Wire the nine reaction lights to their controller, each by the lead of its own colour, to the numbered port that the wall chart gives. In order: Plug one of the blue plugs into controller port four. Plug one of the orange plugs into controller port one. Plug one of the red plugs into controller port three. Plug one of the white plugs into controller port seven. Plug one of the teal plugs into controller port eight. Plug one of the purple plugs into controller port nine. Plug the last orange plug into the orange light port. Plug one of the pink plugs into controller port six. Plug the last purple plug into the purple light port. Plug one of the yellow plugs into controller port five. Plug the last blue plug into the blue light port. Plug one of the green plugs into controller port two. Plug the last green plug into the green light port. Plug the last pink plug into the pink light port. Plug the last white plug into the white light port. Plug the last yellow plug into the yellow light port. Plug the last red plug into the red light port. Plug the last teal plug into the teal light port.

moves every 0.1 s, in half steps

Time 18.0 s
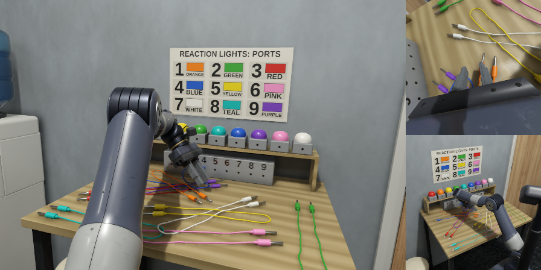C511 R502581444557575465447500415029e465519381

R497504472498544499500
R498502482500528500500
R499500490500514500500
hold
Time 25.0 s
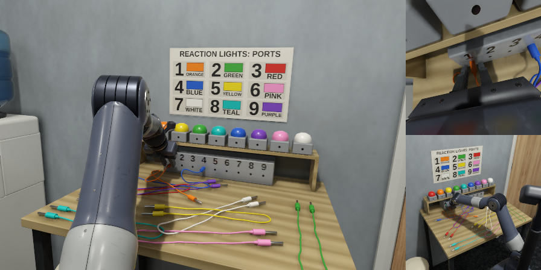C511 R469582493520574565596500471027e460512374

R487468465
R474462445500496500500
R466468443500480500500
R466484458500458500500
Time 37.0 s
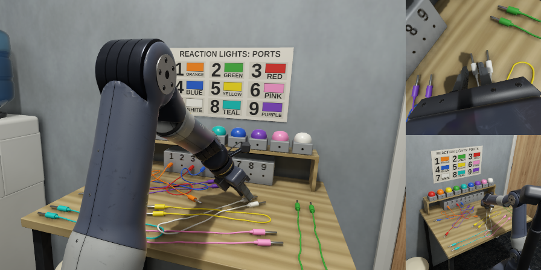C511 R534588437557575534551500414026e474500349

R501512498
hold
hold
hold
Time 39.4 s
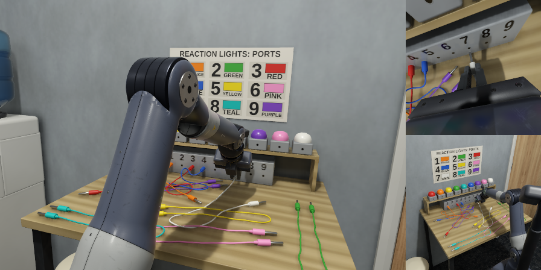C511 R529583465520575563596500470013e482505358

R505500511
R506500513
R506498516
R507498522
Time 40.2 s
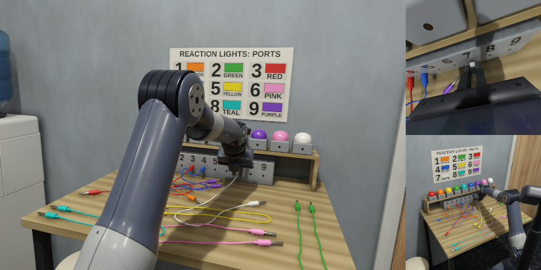C511 R532583474519576562596500471013e485509365

R508498524
R504498515
hold
R502498504
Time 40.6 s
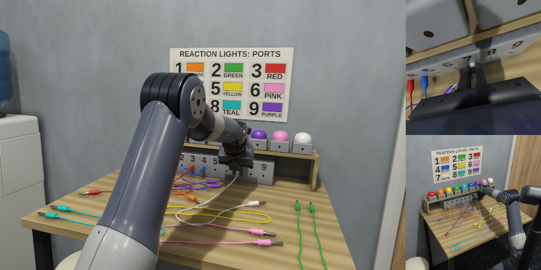C511 R533583475519576562596500470013e486511366

R499498497
hold
hold
hold
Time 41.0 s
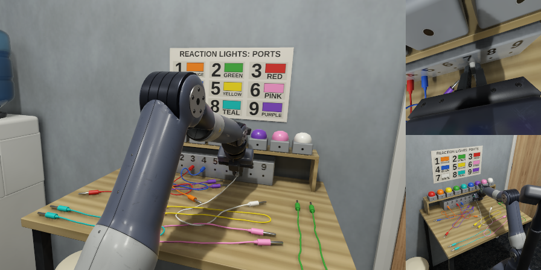C511 R533583475520575563596500470013e485510365

R499498497502500501513
hold
R499498497
hold
R499496497
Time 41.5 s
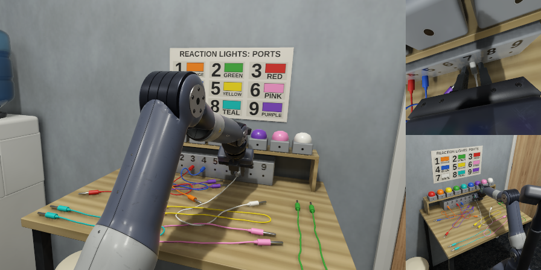C511 R532583475519575563595501470026e485510365

R496486488
R489474476
R472464460500496500500
R451460448500490500500
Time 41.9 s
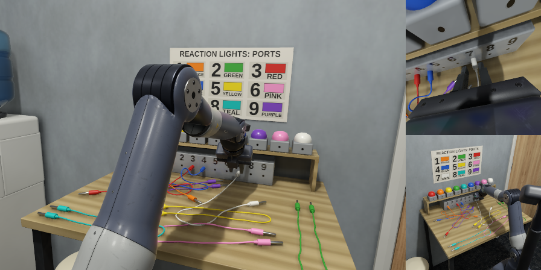C511 R529578470519575564596500471026e483506360

R425476450500478500500
R405494456500464500500
R398504458500458500500
R395506456500460500500
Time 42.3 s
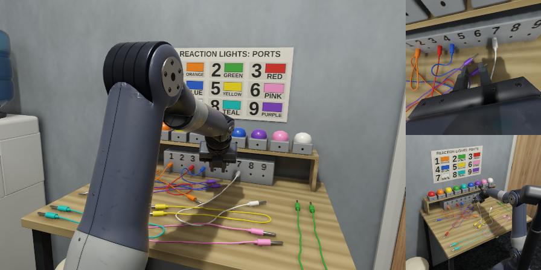C511 R513575461506575566600500490026e476500348

R393506455500460500500
R395506456500460500500
R393506455499460502500
R393508455499460502500
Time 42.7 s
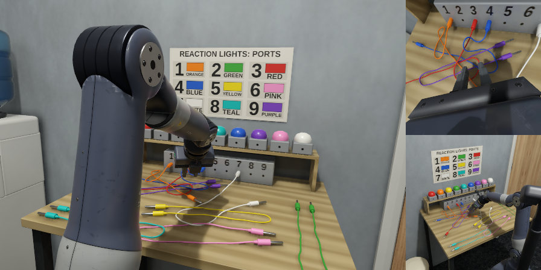C511 R487577450485575564597500523026e470497339

R395508456502462501500
R395506456502462501500
R394504453499460502500
R394506453499460502500
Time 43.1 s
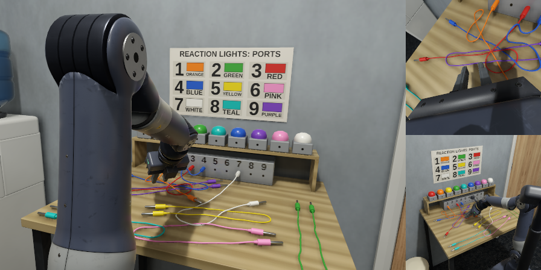C511 R467578441469575559589500546026e466495333

R393508451499460502500
R397506453500460500500
R397506453500460500500
R395506452499460502500
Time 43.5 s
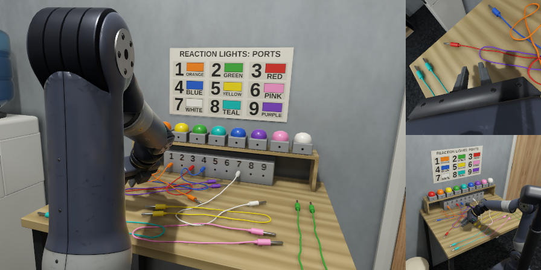C511 R444580431454575547571500570026e463495329

R398504451499462502500
R398504451499462502500
R398506451502460501500
R409506456502464501500
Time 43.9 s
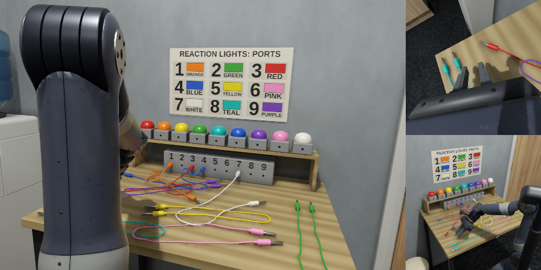C511 R419581419441575530545500589026e461495328

R431504466499474502500
R455502477499482502500
R478500490
R495498497
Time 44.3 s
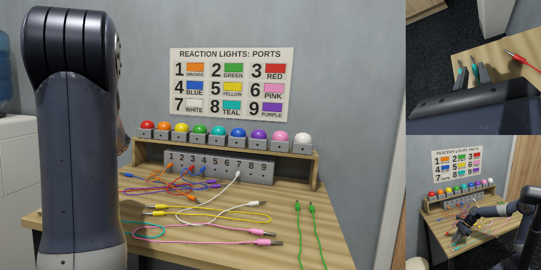C511 R408582414437575521532500595026e460495330

hold
hold
R500500500
R500500500500498500500
R500504500
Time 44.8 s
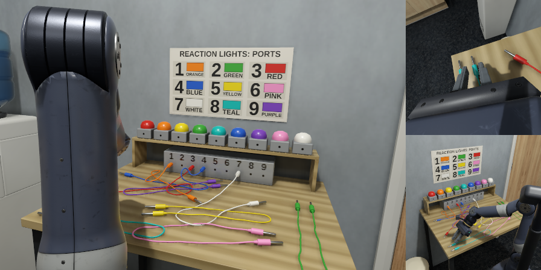C511 R407582414436574521531500595026e460495330

R500514500500498500500
R498524499500496500500
R498526499500496500500
R500526500
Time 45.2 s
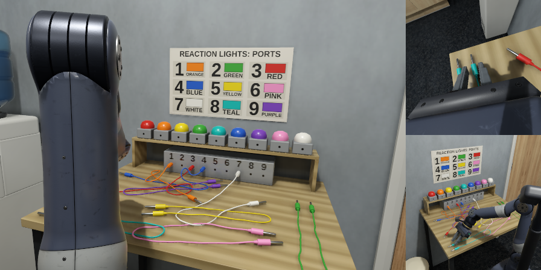C511 R407586414436575519529500596026e459495333

R500522500
R501514498
hold
hold
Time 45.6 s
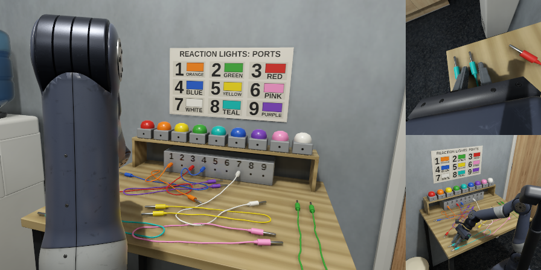C511 R407590414436575519529500596026e459496336

R502500501500500500474
hold
R501498498
hold
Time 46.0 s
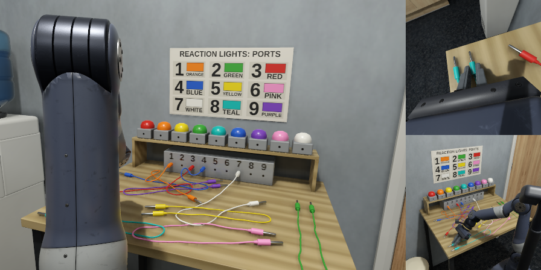C511 R407590414436575519529500596013e459496336

R501496498
R503482499
R506466499
R528456494500508500500
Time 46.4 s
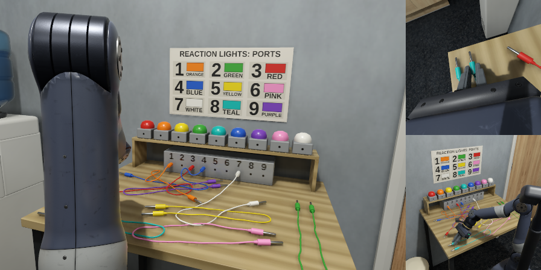C511 R407586414436575519529500596013e460495333

R555456493500518500500
R582470492500526500500
R602484491500532500500
R612492491500536500500
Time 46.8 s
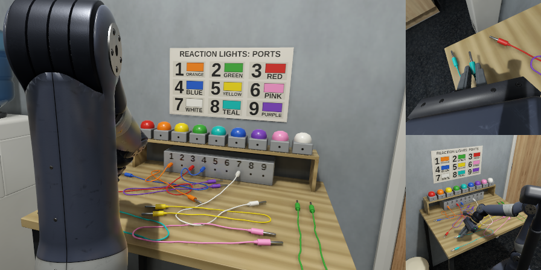C511 R424579412440574530546500589013e462494320

R613494489500536500500
R613496489499536497500
R613494489499536497500
R613494489498536499500
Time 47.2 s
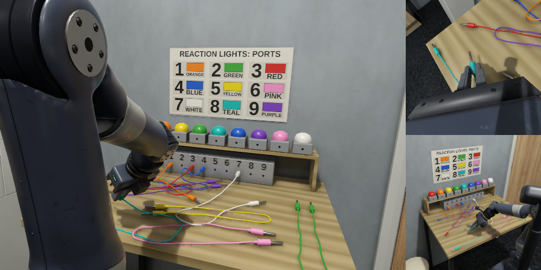C511 R448578410451574545568500574013e460495310

R615494490498536499500
R616494491500536500500
R615494493501536498500
R615496504499538497500
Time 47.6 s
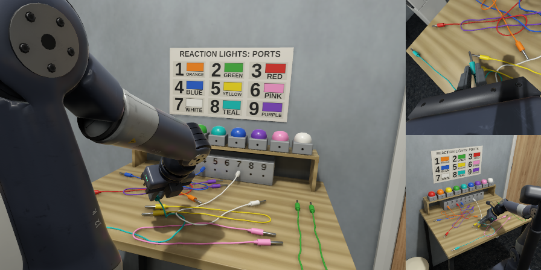C511 R473576408464574557585501553013e456495309

R609498520498540499500
R600500540500538500500
R592500557501536498500
R585502564501534498500
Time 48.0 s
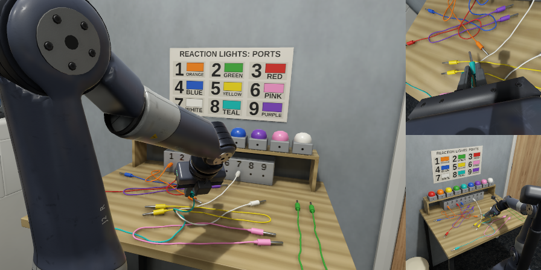C511 R495576415481574564596501528013e460494317

R583502567500534500500
R583502567500536500500
R580502568501536498500
R582502569501536498500
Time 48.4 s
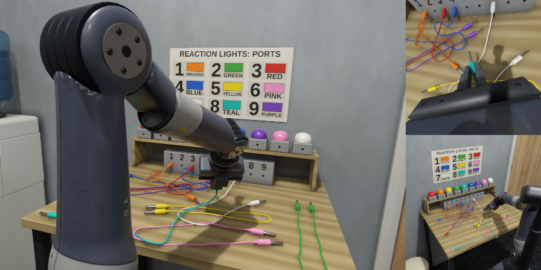C511 R511577428496575566600501505013e469495328

R583502567500534500500
R583504567500534500500
R578504567503534499500
R562506563503526499500
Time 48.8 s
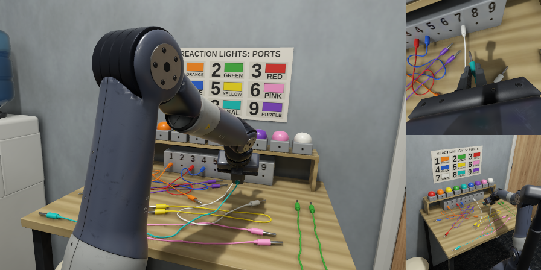C511 R530577444515574565597501477013e477498341

R547512560501516498500
R533516558
R524520557
R517518547
